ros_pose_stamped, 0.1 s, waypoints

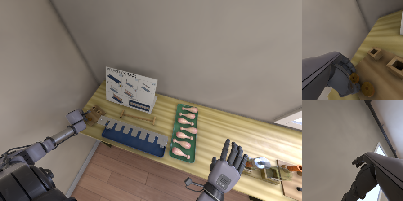R 447 -165 354, 89 -5 -45, 45 1 89, 96, tips 15 -12 123, 26 105 124, 5 106 125, -16 106 122, -40 102 103. L 244 691 28, 0 -1 -100, -25 -97 1, 34, tips 15 -22 125, 23 -71 125, 5 -71 125, -11 -40 66, -27 -38 59. Base. Camera 218 38 877, 45 30 -84, 55 -83 0
right_pose: {position: {x: 0.4471, y: -0.1652, z: 0.3540}, orientation: {x: 0.611, y: 0.595, z: 0.353, w: 0.386}}
right_gripper: {position: 0.0960}
right_thumb: {thumb_x: 0.0150, thumb_y: -0.0120, thumb_z: 0.1231}
right_index: {index_x: 0.0259, index_y: 0.1054, index_z: 0.1244}
right_middle: {middle_x: 0.0050, middle_y: 0.1064, middle_z: 0.1253}
right_ring: {ring_x: -0.0161, ring_y: 0.1062, ring_z: 0.1217}
right_little: {little_x: -0.0397, little_y: 0.1020, little_z: 0.1032}
left_pose: {position: {x: 0.2445, y: 0.6905, z: 0.0283}, orientation: {x: 0.992, y: -0.125, z: -0.001, w: 0.003}}
left_gripper: {position: 0.0338}
left_thumb: {thumb_x: 0.0150, thumb_y: -0.0225, thumb_z: 0.1245}
left_index: {index_x: 0.0227, index_y: -0.0714, index_z: 0.1254}
left_middle: {middle_x: 0.0050, middle_y: -0.0712, middle_z: 0.1250}
left_ring: {ring_x: -0.0113, ring_y: -0.0403, ring_z: 0.0657}
left_little: {little_x: -0.0270, little_y: -0.0376, little_z: 0.0592}
base: {forward: 0.0000, left: 0.0000, turn_left: 0.000}

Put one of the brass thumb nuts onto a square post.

right_pose: {position: {x: 0.4472, y: -0.1649, z: 0.3540}, orientation: {x: 0.611, y: 0.595, z: 0.353, w: 0.385}}
right_ring: {ring_x: -0.0161, ring_y: 0.1062, ring_z: 0.1218}
left_pose: {position: {x: 0.2446, y: 0.6909, z: 0.0291}, orientation: {x: 0.992, y: -0.127, z: -0.002, w: 0.002}}
left_gripper: {position: 0.0307}
left_thumb: {thumb_x: 0.0150, thumb_y: -0.0255, thumb_z: 0.1245}
left_index: {index_x: 0.0227, index_y: -0.0684, index_z: 0.1254}
left_middle: {middle_x: 0.0050, middle_y: -0.0692, middle_z: 0.1250}
left_ring: {ring_x: -0.0114, ring_y: -0.0403, ring_z: 0.0658}
left_little: {little_x: -0.0274, little_y: -0.0377, little_z: 0.0587}
base: {forward: -0.0002, left: -0.0003, turn_left: 0.000}
